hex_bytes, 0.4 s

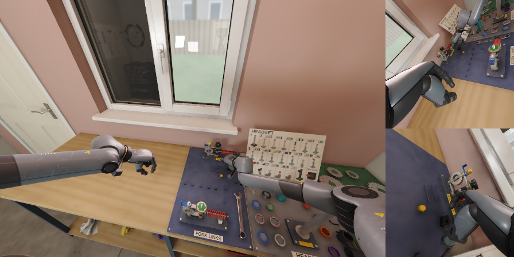R 234 675 523, 25 95 20, -46 -6 88, 26, tips 17 17 108, 27 76 109, 6 44 75, -13 40 66. L -201 496 366, 1 100 0, -78 1 -62, 3, tips 17 -32 123, 25 -60 125, 6 -44 75, -13 -40 66. Base. Camera 728, 0 58 81, 100 0 0

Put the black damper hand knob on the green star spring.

71589197A7F07CE803BA7800800800800800800800800800800800800800800800800800800F5F800800800800800800800800800800800800800800800
